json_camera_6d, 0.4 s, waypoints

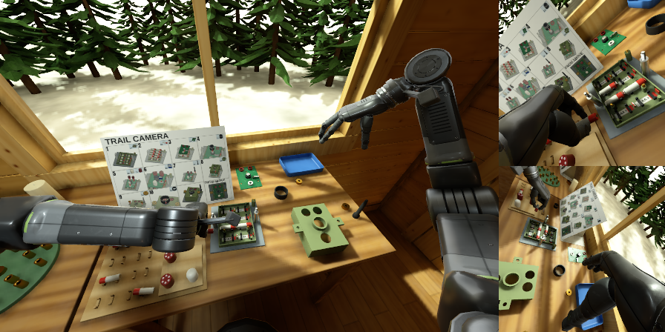R 280 -71 514, -1 76 65, -96 -20 22, 96, tips 15 -12 123, 21 106 124, 4 106 125, -13 107 122, -28 104 102. L -134 190 511, -2 77 64, 16 64 -75, 2, tips 15 -34 124, 17 -57 125, 6 -45 62, -10 -43 56, -22 -41 51. Base. Camera 565, 1 -76 -65
{"right": {"position": [0.280, -0.071, 0.514], "rotation": [-0.295, 0.619, -0.728, -0.955, -0.197, 0.220], "gripper": 0.096, "thumb": [0.015, -0.012, 0.123], "index": [0.021, 0.106, 0.124], "middle": [0.004, 0.106, 0.125], "ring": [-0.013, 0.107, 0.122], "little": [-0.028, 0.104, 0.102]}, "left": {"position": [-0.134, 0.190, 0.511], "rotation": [0.986, -0.093, 0.135, 0.163, 0.637, -0.754], "gripper": 0.002, "thumb": [0.015, -0.034, 0.124], "index": [0.017, -0.057, 0.125], "middle": [0.006, -0.045, 0.062], "ring": [-0.010, -0.043, 0.056], "little": [-0.022, -0.041, 0.051]}, "base": [0.000, 0.000, 0.000]}

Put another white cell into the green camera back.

{"right": {"position": [0.281, -0.071, 0.514], "rotation": [-0.295, 0.619, -0.728, -0.955, -0.198, 0.219], "gripper": 0.096, "thumb": [0.015, -0.012, 0.123], "index": [0.021, 0.106, 0.124], "middle": [0.004, 0.106, 0.125], "ring": [-0.013, 0.107, 0.122], "little": [-0.028, 0.104, 0.102]}, "left": {"position": [-0.072, 0.207, 0.543], "rotation": [0.989, -0.084, 0.118, 0.145, 0.642, -0.753], "gripper": 0.000, "thumb": [0.017, -0.050, 0.118], "index": [0.019, -0.042, 0.119], "middle": [0.006, -0.045, 0.062], "ring": [-0.010, -0.043, 0.056], "little": [-0.021, -0.041, 0.051]}, "base": [0.000, 0.000, 0.000]}
